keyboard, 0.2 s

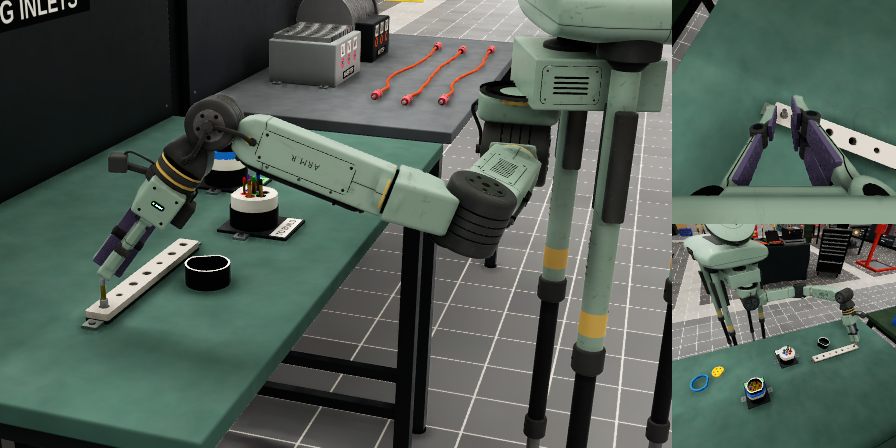R -296 529 1246, -59 81 -3, -6 0 100, 18. Base. Camera 1460, 1 35 94, 100 -2 0

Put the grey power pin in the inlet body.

> f7
